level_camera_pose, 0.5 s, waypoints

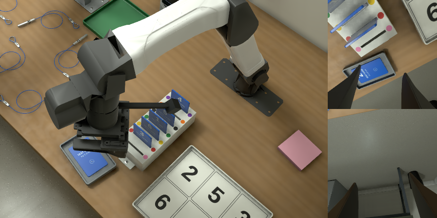R -531 746 596, -31 89 -33, 75 1 -66, 75. L -36 757 358, -8 100 -5, 2 -5 -100, 61. Camera 874, 5 86 50, 100 -6 0
R367686399469589467575501434075 L491689340492600495502495400061

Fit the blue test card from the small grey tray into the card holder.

L472699345496600498446496416061
